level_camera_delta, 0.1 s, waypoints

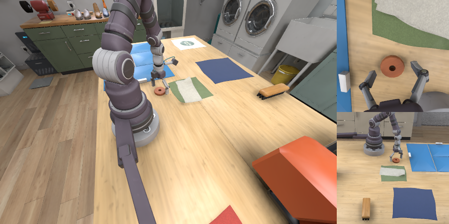R -41 361 452, 0 100 0, 75 0 -66, 82. Camera 382, 0 77 64, 100 0 0

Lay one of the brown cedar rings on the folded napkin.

R500506500500500500500
